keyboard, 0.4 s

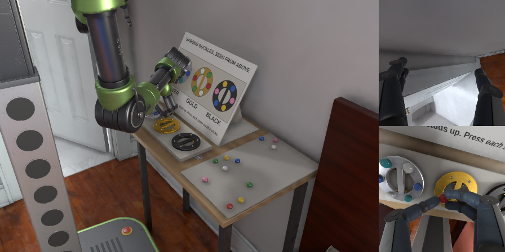R -105 696 1163, 0 100 -1, 79 0 -61, 8, tips 0 -13 129, 12 13 131, -12 12 131. L -303 490 1813, 9 66 75, 16 73 -66, 126, tips 0 75 145, 12 -74 147, -12 -74 147. Base. Camera 749, 0 54 84, 100 1 0

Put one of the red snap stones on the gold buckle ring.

R> a1 f5 w2 x3
